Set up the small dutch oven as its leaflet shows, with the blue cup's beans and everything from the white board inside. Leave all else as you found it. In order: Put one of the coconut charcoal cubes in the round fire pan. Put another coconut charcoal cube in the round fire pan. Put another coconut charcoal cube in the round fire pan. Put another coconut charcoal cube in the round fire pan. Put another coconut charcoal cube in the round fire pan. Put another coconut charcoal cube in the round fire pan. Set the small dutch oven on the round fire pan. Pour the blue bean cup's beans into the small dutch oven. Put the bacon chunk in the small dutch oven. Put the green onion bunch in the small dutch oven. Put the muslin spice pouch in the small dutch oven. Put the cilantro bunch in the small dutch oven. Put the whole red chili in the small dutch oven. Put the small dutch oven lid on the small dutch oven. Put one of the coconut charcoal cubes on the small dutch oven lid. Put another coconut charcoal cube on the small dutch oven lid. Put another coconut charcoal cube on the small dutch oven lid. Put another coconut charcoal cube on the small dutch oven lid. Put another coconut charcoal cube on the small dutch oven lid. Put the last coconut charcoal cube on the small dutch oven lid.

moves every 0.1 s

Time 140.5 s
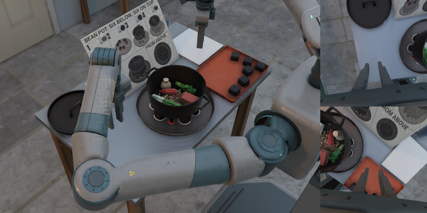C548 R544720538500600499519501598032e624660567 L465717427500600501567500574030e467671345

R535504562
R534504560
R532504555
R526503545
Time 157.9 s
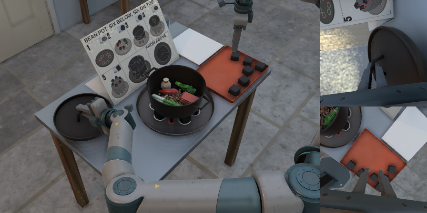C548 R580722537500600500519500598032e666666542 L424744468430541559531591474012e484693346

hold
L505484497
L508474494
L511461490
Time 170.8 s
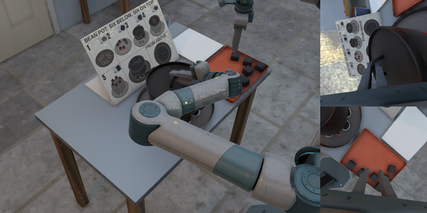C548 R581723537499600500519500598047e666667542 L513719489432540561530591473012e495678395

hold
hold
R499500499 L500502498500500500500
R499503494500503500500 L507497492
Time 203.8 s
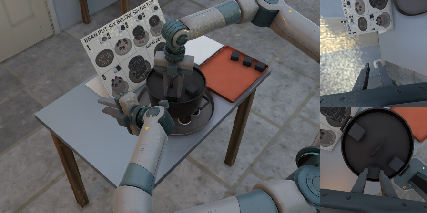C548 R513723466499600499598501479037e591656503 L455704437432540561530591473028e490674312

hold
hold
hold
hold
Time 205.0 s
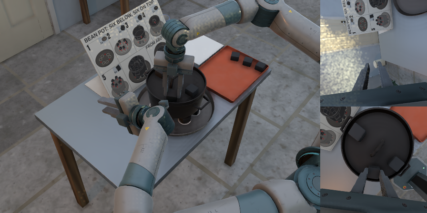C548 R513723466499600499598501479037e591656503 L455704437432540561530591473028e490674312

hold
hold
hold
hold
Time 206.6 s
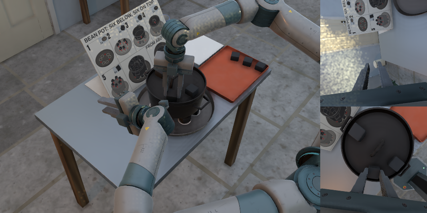C548 R513723466499600499598501479037e591656503 L455704437432540561530591473028e490674312

hold
hold
hold
hold
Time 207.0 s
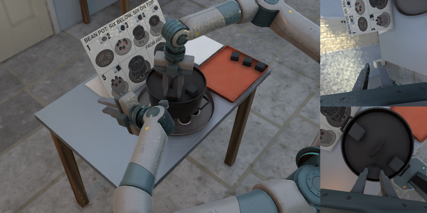C548 R513723466499600499598501479037e591656503 L455704437432540561530591473028e490674312

R503506501501500499517
hold
R502502501
R502489500
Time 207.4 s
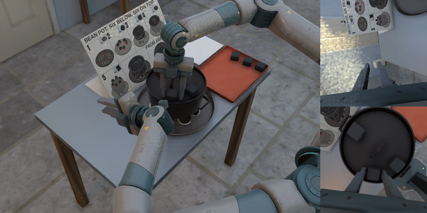C548 R514725467500600500598500479054e591656503 L455704437432541561530591473028e490674312

R503477501
R510467510500503501500
R521464524500507501500
R533469539500512500500
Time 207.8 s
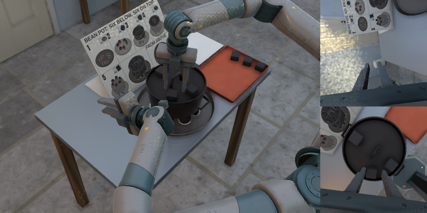C548 R517716470499600500597501475054e594652504 L455704437432540561530591473028e490674312

R542478550500516500500
R547488555500518500500e548491538
R549494558500518500500
R550497558500518499500
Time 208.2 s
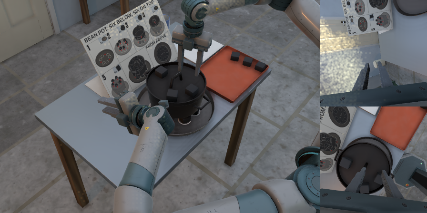C548 R531712488499600500591501458054e609648517 L455704437432541561530591473028e490675312

R550499559500518499500
R550499559500519499500
R550500559500519499500
R551500559500519500500e554503526
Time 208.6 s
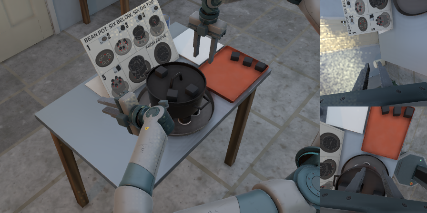C548 R546711506500600500580501440054e626649527 L455704437432540561530591473028e490675312

R551500559500519500500e554504523
R550501559500520500500e553505520
R550504559500521499500e551508517
R549510558500524499500e548511515
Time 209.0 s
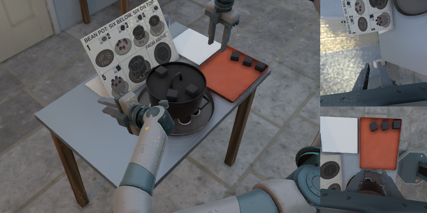C548 R561712525500600500565500424054e644650535 L455704437432541561530591473028e490675312

R548517557500527499500e547514514
R547525555500530500500
R545532552500533500500
R543540549501536500500
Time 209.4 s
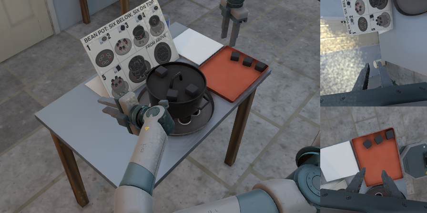C548 R573719541500600500541500409054e659655539 L455704437432540561530591473028e490675312

R540545546501538500500
R536549542501539499500
R533551539500538500500
R528546532500534500500e517520504
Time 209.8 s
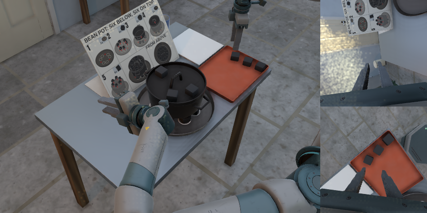C548 R585734555500600500501500400054e669663542 L455704437432541561530591473028e490675312

R522537525501528500500
R515524516501518500500
R508512508501510500500
R504505503
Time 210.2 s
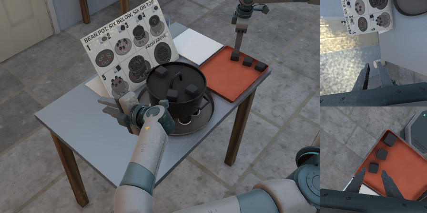C548 R590744562500600500476500403054e673667542 L455704437432541561530591473028e490675312

hold
hold
hold
R500506499500501500500
R500514498500503500500
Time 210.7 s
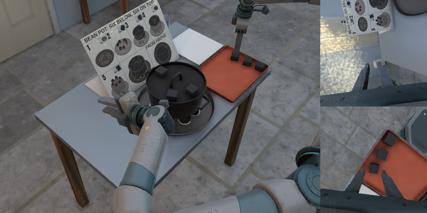C548 R590744562500600500475500403054e673667542 L455704437432540561530591473028e490675312

R500522498
R501525498
R501523499500501501500
R501518499
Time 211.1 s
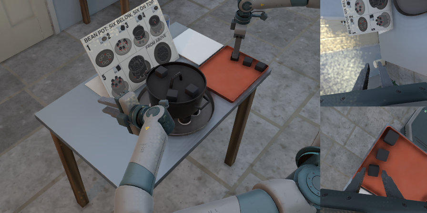C548 R590752561500600500472500404054e672670543 L455704437432541561530591473028e490675312

R501512499
hold
hold
hold
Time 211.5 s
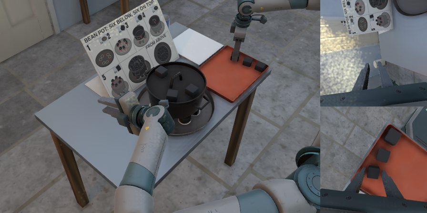C548 R590755561500600500472500404054e673672543 L455704437432541561530591473028e490675312

hold
R501499500500500500460
R501499500500500500460
R500499500500500500461
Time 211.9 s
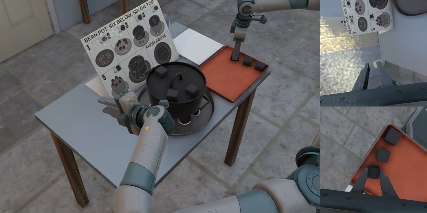C548 R590755561500600500472500404037e673672543 L455704437432541561530591473028e490675312

R500499499
R500497499
R501487499
R500474499
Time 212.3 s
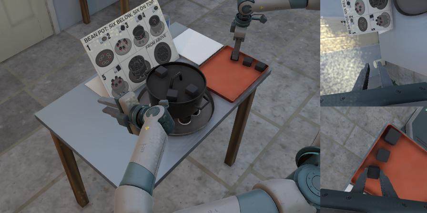C548 R590753561500600500472500404037e673672543 L455704437432541561530591473028e490675312

R497456496500496500500
R491444492500490500500e492474496
R483439485500480499500
R476440479500472499500
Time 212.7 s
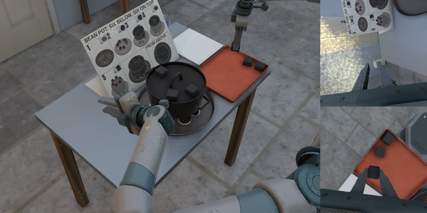C548 R588740560500600500481500402037e672665542 L455704437432540561530591473028e490675312

R470445474500467499500
R467450471500464500500
R464456468499463500500
R461460466500463500500
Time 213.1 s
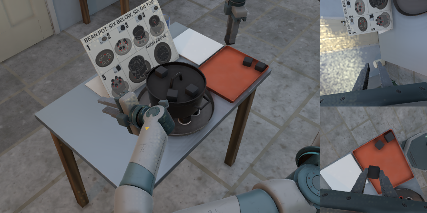C548 R578723551500600500518500402037e663658540 L455704437432541561530591473028e490675312

R457465463500463500500
R453469460500463500500e450483487
R449475457500464500500e446486485
R446480454500465500500e443488482
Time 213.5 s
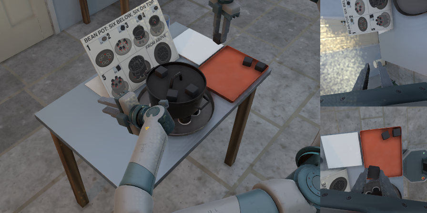C548 R564713539500600500555500417037e648652537 L455704437432541561530591473028e490675312

R445486453500467500500e441493480
R444492452500468500500e440497478
R443496451500470500500e439499475
R443499451500471501500e439502473
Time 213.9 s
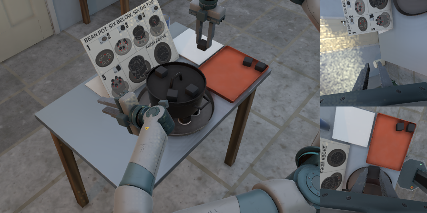C548 R543710522501600500583499445037e630650530 L455704437432541561530591473028e490675312

R443502451500472501500e439505470
R445507453500472501500e441508468
R451518458500476501500e448513471
R461529466500480501500
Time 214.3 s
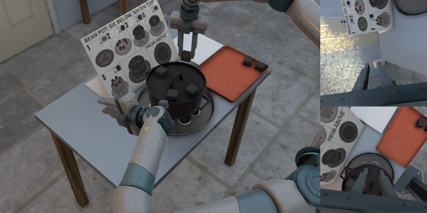C548 R526713508501600500596499471037e612652520 L455704437432541561530591473028e490675312

R475533478500487501500
R488531489
R496520496
hold
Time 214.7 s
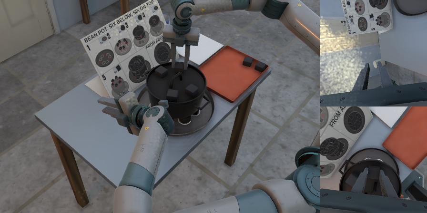C548 R521722504500600501598500479037e606657518 L455704437432541561530591473028e490675312

hold
R502500500
hold
hold
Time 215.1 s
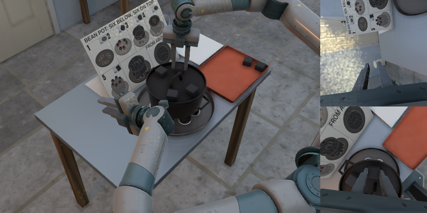C548 R521723504500600501598500479037e606658518 L455704437432540561530591473028e490675312

hold
hold
hold
R502500501
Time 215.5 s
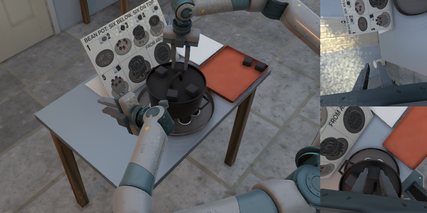C548 R521723504500600500598500479037e606658518 L455704437432541561530591473028e490675312

hold
hold
hold
R502500500500500500517
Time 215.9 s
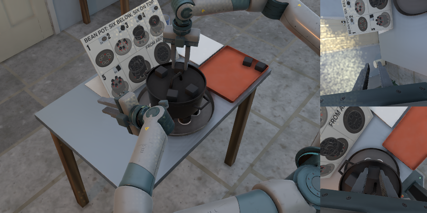C548 R521723504500600500598500479037e606658518 L455704437432540561530591473028e490675312

hold
hold
hold
R501498500
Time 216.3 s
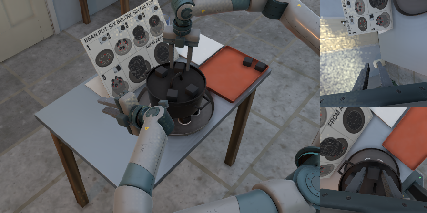C548 R522723504500600500598500479054e606658518 L455704437432541561530591473028e490675312

R501489500
R502478500
R514468504500497500500
R529464511500494500500
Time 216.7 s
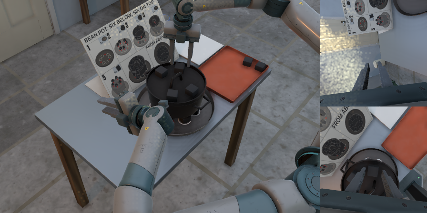C548 R523717505500600501598500480054e606655518 L455704437432541561530591473028e490675312

R546470518500490500500
R557478523500487500500
R565488526500485500500
R567494527499484500500e561501531
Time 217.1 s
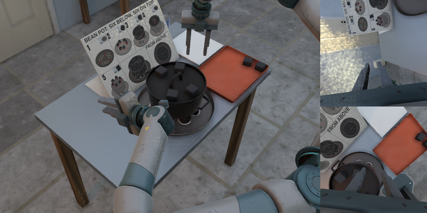C548 R540710512499600501600501494054e621652526 L455704437432540561530591473028e490675312

R569497527499484499500e562502528
R569499527499484499500
R570501527500483499500
R570503527500483499500
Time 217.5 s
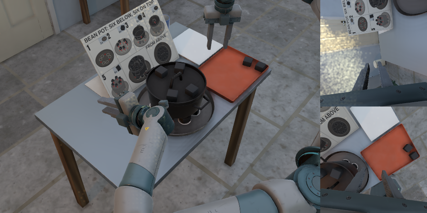C548 R561710521499600501599501512054e642653535 L455704437432540561530591473028e490675312

R569506527500482499500
R568511526499481499500
R566518526499480499500e563520511
R564525525500479499500
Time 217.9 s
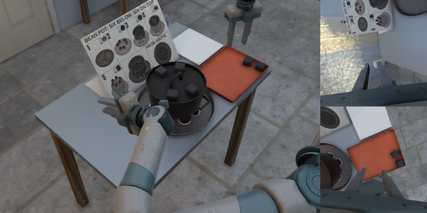C548 R579713528499600500595500530054e663658540 L455704437432540561530591473028e490675312

R562531524500478499500
R559536522500476499500
R555541521500476499500
R552546520500475499500
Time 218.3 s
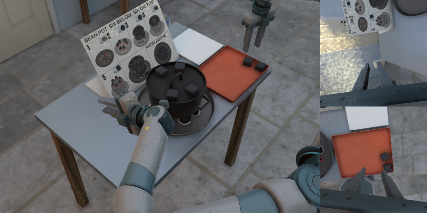C548 R600726537500600500583500555054e682667542 L455704437432540561530591473028e490674312

R548548519500476500500
R545548517500477500500
R538541514500480500500e536519493
R530533510500484500500
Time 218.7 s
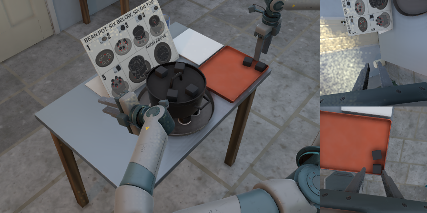C548 R612739542500600500569500572054e697676540 L455704437432541561530591473028e490675312

R519520506
hold
R504504501
hold
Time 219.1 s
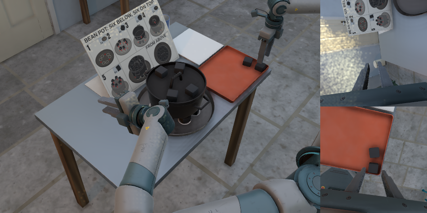C548 R617744544500600500563500578054e702678539 L455704437432541561530591473028e490675312

hold
hold
R501499499500499500500
hold
R500501499
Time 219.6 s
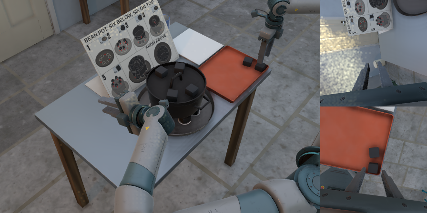C548 R617745544500600500562500578054e702678539 L455704437432541561530591473028e490675312

R499508499501498500500
R499516499501497500500
R499522498
R500523499500498500500
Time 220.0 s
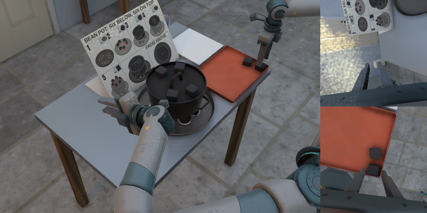C548 R616750543500600500560500580054e701679539 L455704437432541561530591473028e490675312

R500521499
R501516499
hold
hold
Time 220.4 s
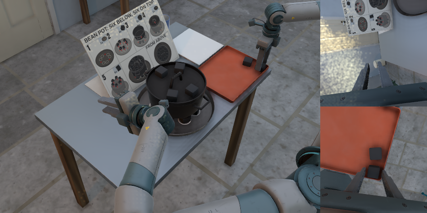C548 R616755543500600500560500580054e701681539 L455704437432541561530591473028e490675312

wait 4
R500499499
R499499499
hold
hold
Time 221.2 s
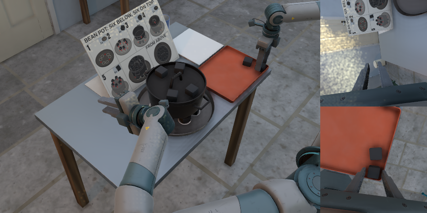C548 R616755543500600500560500580054e701681540 L455704437432540561530591473028e490675312

hold
R500499499500500500460
R500499499500500500460
R501499499500500500460
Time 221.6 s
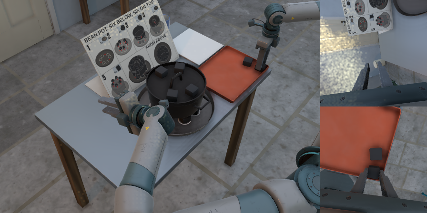C548 R616755543500600500560500580037e701681540 L455704437432541561530591473028e490675312

R501499499500500500490
R501498499500500500490
R501490499500500500490
R500478499
R496461498500504500500
R491447495500510500500e488479502
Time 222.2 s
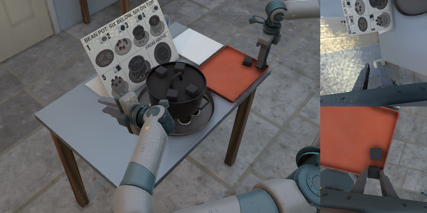C548 R616750543500600500560500580037e701680539 L455704437432541561530591473028e490675312

R485441491500519500500
R478442487500527500500
R474447484500532500500
R471453483500535500500
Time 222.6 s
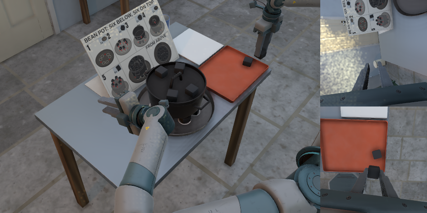C548 R610732540500600500578500563037e695672540 L455704437432540561530591473028e490675312

R469457482500536500500
R467460481500536500500e461473502
R465462479500536500500
R461464478500537500500
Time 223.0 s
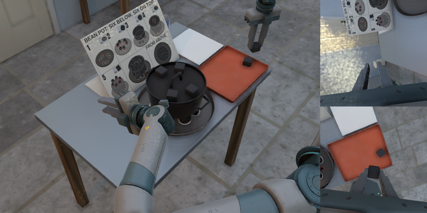C548 R600719534500600500596500528037e683664541 L455704437432541561530591473028e490675312

R457466475500537500500
R453469473500537500500
R448472470500536501500e443472492
R443477468500534501500e439473489
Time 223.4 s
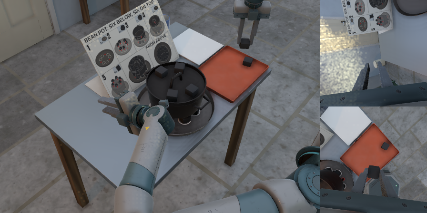C548 R585709526501600500599499488037e667656540 L455704437432541561530591473028e490675312

R439483466500532501500e436476486
R437489465500529501500e434480483
R436494464500526501500e433484480
R436497464500524501500
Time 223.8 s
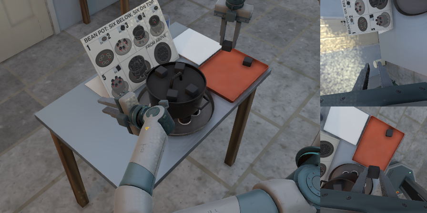C548 R566705516501600500590499456037e647648535 L455704437432541561530591473028e490675312

R436498464500523501500
R436499464500523501500
R436499464501522501500
R436499464501522501500
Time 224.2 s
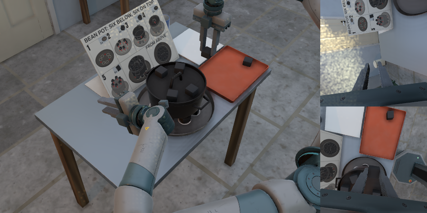C548 R545705504501600499576499435037e626645526 L455704437432541561530591473028e490675312

R436499464501522501500e436496460
R436500464500523501500e437497456
R436501465500523501500
R436502465500522501500
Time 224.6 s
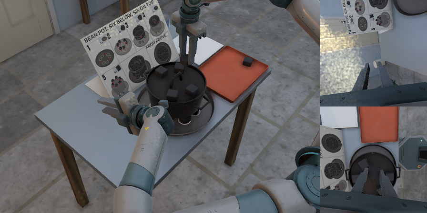C548 R524705493501600499558499418037e607644513 L455704437432540561530591473028e490674312

R437507466501522501500
R440515467501521501500
R450528472501517502500
R464541479501513502500
